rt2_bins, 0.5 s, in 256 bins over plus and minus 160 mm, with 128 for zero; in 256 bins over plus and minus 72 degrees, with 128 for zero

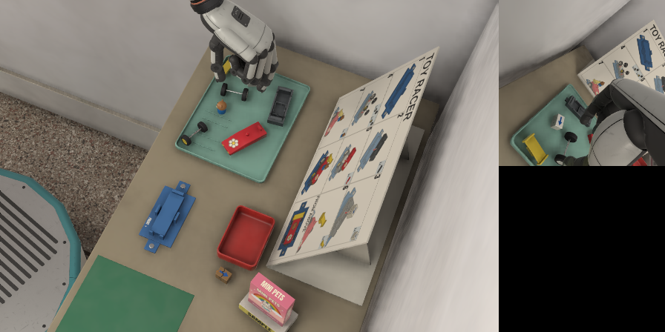R 627 -401 59, -23 -11 -97, 43 -90 0, 42, tips 21 23 176, 21 110 178, 9 62 106, -14 57 93, -30 55 84. Camera -96 -945 1328, 40 28 -88, 64 -77 5

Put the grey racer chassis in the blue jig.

0 121 133 117 128 129 128 176 128 128 128 128 128 128 128 128 128 128 128 128 128 128 128
